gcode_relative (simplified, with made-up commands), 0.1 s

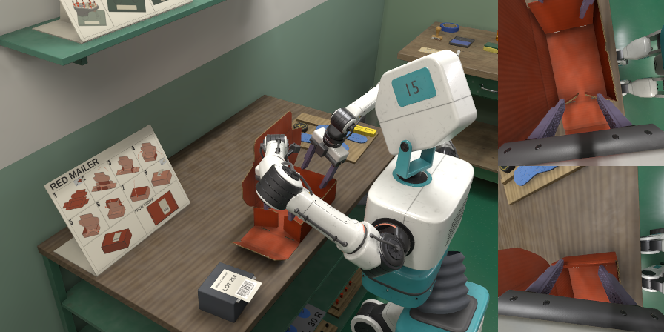R 431 -163 83, 34 -4 -94, -90 28 -34, 86. L 427 75 87, 2 -15 -99, -100 1 -2, 78. Base. Camera -224 1209 1106, 47 -69 -55, -83 -56 0

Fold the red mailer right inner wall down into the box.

T1 G91 G1 X-0.1 Y-0.6 Z-1.0 A-0.7 B-0.3 C2.0 S84.4
T2 G91 G1 X0.0 Y0.0 Z0.0 A0.0 B0.0 C0.0 S79.8
